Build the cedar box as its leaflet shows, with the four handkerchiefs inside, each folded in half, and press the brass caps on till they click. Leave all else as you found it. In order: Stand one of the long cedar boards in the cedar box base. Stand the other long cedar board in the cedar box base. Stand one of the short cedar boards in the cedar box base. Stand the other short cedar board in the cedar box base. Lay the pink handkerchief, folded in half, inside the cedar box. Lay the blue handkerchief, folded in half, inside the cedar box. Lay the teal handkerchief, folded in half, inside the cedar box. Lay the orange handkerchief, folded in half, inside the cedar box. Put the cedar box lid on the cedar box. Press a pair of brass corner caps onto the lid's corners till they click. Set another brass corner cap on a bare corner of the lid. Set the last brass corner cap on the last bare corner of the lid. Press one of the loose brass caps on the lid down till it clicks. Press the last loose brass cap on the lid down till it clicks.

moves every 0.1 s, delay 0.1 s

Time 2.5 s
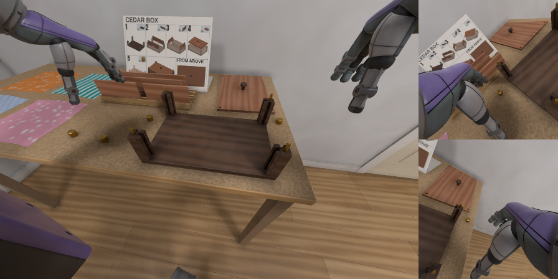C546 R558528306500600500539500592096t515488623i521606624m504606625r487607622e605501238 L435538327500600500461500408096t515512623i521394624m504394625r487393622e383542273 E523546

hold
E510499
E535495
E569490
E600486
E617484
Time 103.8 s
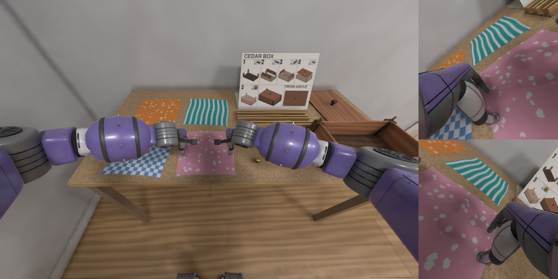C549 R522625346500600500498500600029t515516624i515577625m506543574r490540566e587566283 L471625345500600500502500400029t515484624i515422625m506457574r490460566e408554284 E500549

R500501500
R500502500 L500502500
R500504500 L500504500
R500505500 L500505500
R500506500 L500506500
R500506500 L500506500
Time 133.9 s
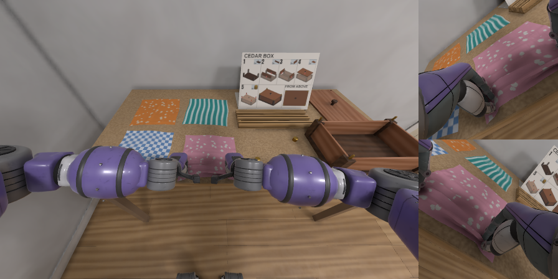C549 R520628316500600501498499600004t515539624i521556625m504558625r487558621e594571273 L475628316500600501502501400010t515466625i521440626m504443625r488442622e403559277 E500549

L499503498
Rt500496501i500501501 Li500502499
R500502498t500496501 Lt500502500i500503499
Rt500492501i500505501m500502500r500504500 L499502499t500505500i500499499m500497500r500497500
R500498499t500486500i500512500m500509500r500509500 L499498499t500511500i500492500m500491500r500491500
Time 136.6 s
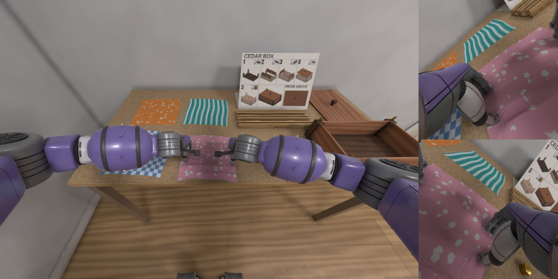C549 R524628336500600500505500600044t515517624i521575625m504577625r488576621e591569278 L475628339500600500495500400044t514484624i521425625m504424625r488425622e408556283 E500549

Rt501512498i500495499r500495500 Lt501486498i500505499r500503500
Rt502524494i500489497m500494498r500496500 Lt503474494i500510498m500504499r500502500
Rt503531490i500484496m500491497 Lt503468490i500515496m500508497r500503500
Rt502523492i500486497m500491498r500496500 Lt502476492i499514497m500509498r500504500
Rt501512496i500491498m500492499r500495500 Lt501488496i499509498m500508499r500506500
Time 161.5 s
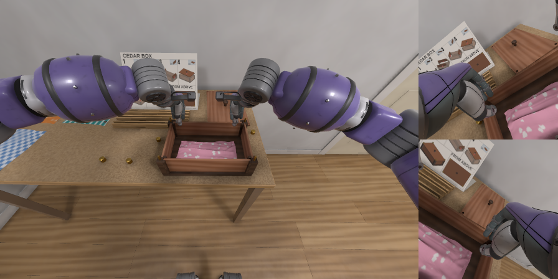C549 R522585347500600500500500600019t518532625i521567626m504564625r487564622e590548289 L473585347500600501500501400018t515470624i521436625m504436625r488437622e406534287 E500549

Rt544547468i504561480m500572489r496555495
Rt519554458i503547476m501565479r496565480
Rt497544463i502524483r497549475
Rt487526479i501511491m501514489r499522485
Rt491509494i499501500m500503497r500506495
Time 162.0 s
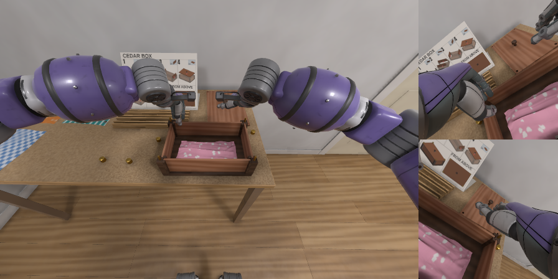C549 R522585347500600500500500600029t564598577i526638603m504646610r482638604e590548289 L473586347500600501500501400018t515470624i521436625m504436625r488437622e406534287 E500549

Rt497494506i494481515m499480512r501492506
Rt495479513i490448526m499432515r503453519
Rt485465512i493423520m501405482r506412498
Rt473457502i497435507m503425455r506416460
Rt473463494i501456496m502467457r504452451
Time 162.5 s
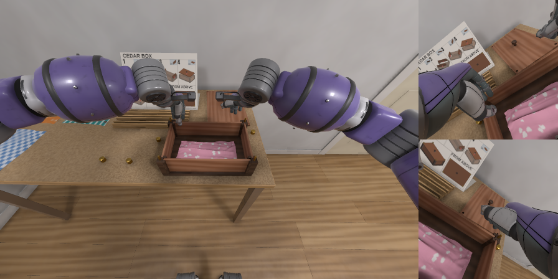C549 R522586347500600500500500600000t547577588i516575629m504559610r488567614e590548289 L473586347500600501500501400018t515470624i521436625m504436625r488437622e406534287 E500549

Ri501484497r502488469
Rt489488496i500495499m500498493
Rt496497498i500497499m500500495r500500494
R501502498499500500500t499499499i500498499
R501504496497500500500t498499499
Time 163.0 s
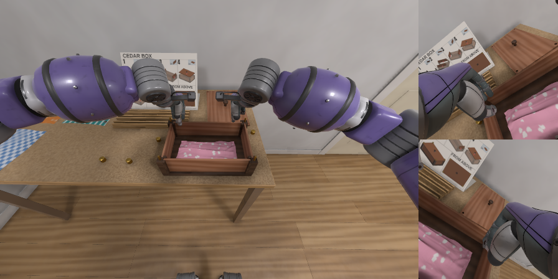C549 R523586347500600500500500600000t523545582i517548624m506543575r490540567e590548289 L473586347500600501500501400018t515470624i521436625m504436625r488437622e406534287 E500549

R500507492494500500500r500500499
R500510488492500500500i500499500
R500514485489500500500i500498500
R501517482487500500500i500499500e500502500
R500519479485500500500i500501500e500503500
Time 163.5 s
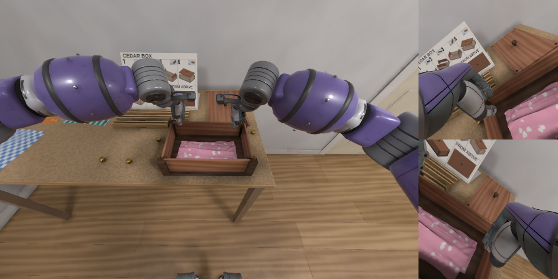C549 R523591341500599486500514599000t521544581i517547624m506544574r490540566e590550288 L473585347500600501500501400018t515470624i521436625m504436625r488437622e406534287 E500549

R501519479485500500500e499505499
R500518480486500500500e499506498
R501515483489500500500i500502501
R500513487491500500500i500502501 L500501500
R501510490493500500500
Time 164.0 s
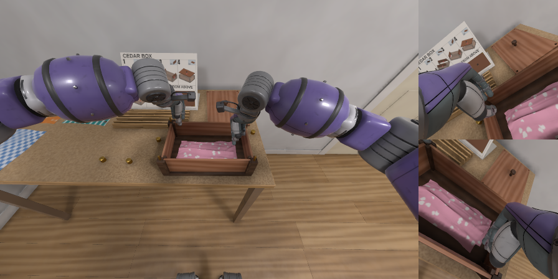C549 R523600330500593463500537593000t521544581i518546624m506544574r490540566e589552288 L473586347500600501500501400018t515470624i521436625m504436625r488437622e406534287 E500549

R500506494495500500500
hold
hold
hold
R500503499498500498500
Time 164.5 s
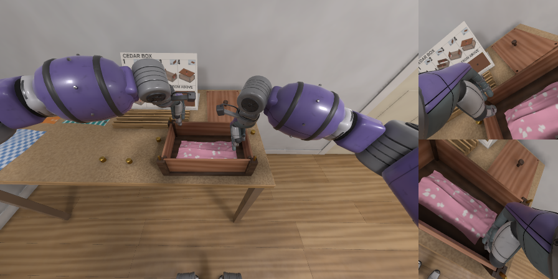C549 R523602327500591458500542591000t521544581i518548625m506544574r490540566e589553288 L473586347500600501500501400018t515470624i521436625m504436625r488437622e406534287 E500549

R499508498494500496500
R498513498491501493500
R499516499490501492500
R499517499491500493500
R499518498494500495500
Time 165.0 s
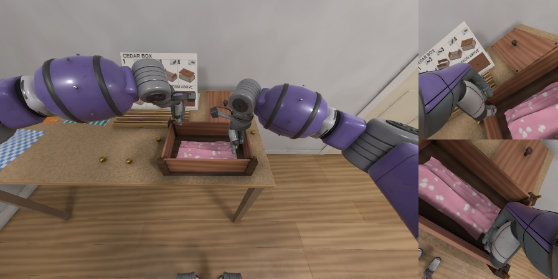C549 R523607326508584446506554584000t521544581i518548625m506544574r490540566e581555291 L473586347500600501500501400018t515470624i521436625m504436625r488437622e406534287 E500549

R499518499497500497500
R500518499
R500517499
R500517500
R500517500
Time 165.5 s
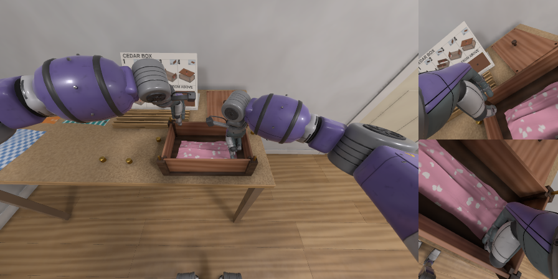C549 R523618326512581443508557582000t521544581i518548625m506544574r490540566e578559291 L473586347500600501500501400018t515470624i521436625m504436625r488437622e406534287 E500549

R500517499
R501514499
R500510500
R500506500
hold
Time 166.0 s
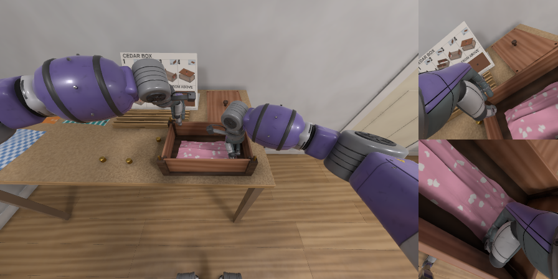C549 R523624325512581443508557582000t521544581i518548624m506544574r490540566e578562290 L473586347500600501500501400018t515470624i521436625m504436625r488437622e406534287 E500549

Ri499501500
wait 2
R500499501
R501499502i500502501
R502500504
R503500505
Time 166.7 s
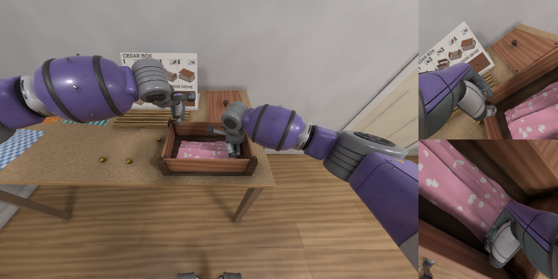C549 R524624327512581443508557582000t521544581i518547624m506544574r490540566e578562290 L473586347500600501500501400018t515470624i521436625m504436625r488437622e406534287 E500549

R503500505e501496502
R503500505
R503500505
R503500505
R503500505
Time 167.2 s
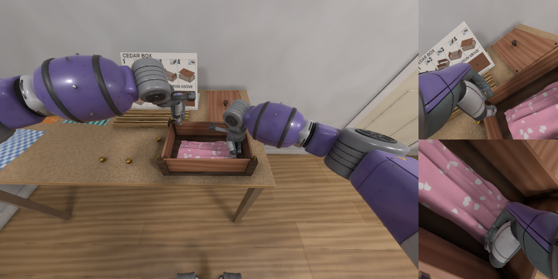C549 R525624329512581443508557582000t521544581i518547624m506544574r490540566e578560291 L473585347500600501500501400018t515470624i521436625m504436625r488437622e406534287 E500549

R503500505
R503500504
R502500503
R501500502
hold
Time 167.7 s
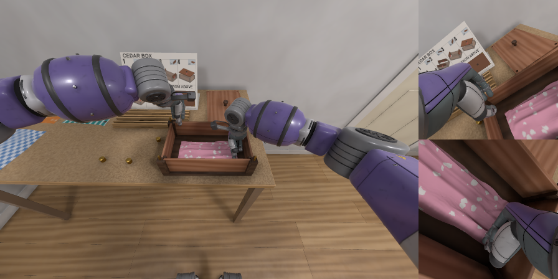C549 R526624331512581443508557582000t521544581i518547624m506544574r490540566e577560291 L473585347500600501500501400018t515470624i521436625m504436625r488437622e406534287 E500549

hold
R499497500
R499493500
R499489501
R499487500
R499488500
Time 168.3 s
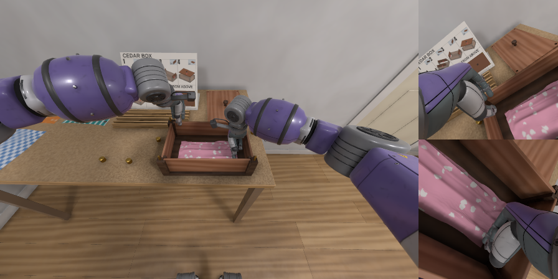C549 R526620331512581443508557582000t521544581i518548625m506544574r490540566e578558292 L473585347500600501500501400018t515470624i521436625m504436625r488437622e406534287 E500549

R499491500
R499495500
hold
hold
hold
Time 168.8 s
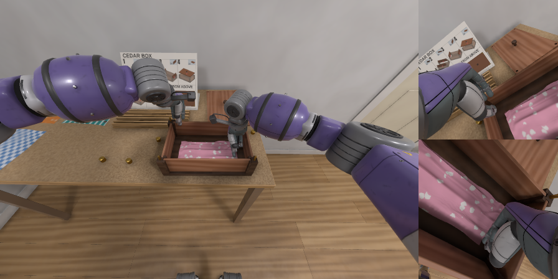C549 R526617331512581443508557582000t521544581i518548625m506544574r490540566e578557292 L473585347500600501500501400018t515470624i521436625m504436625r488437622e406534286 E500549

R500495501502500501500
R499490502504500501500
R499483503506499502500
R498478503507499502500
R498473506509499503500
R497470509510499503500e510485500
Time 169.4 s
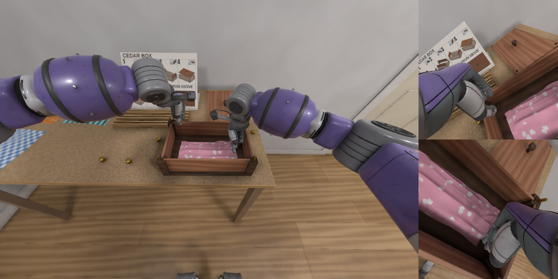C549 R525608333509588453505547588000t521544581i518548625m506544574r490540566e582554291 L473585347500600501500501400018t515470624i521436625m504436625r488437622e406534287 E500549

R497472510512499503500
R498476509514499503500
R499479510515500503500
R499479513515500503500
R499479514515499503500
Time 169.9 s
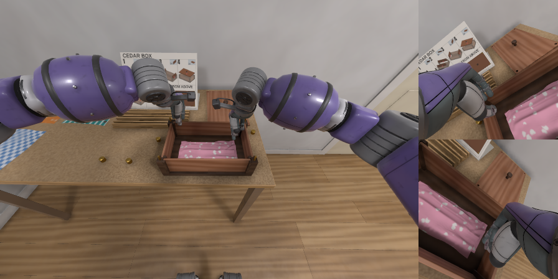C549 R523596339505596474502526597000t521544581i518548625m506544574r490540566e587549290 L473585347500600501500501400018t515470624i521436625m504436625r488437622e406534287 E500549

R499480514514499503500
R499483511512500502500
R499486509510500502500
R499489507508500501500
R500492506506500501500
